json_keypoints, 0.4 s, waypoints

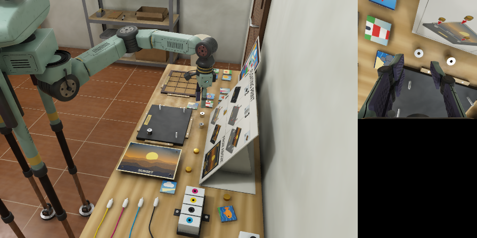R 786 60 88, -1 0 -100, 4 -100 0, 44. Base. Camera 589 -902 757, 8 78 -62, 100 -9 1
{"arm": {"points": [787.4, 60.9, 207.9, 785.1, 92.2, 87.8, 787.7, 28.4, 88.0]}, "base": [0.0, 0.0, 0.000]}

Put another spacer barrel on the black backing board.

{"arm": {"points": [795.8, 59.0, 196.9, 796.8, 91.4, 77.0, 795.0, 27.4, 76.8]}, "base": [-0.1, 0.0, 0.000]}
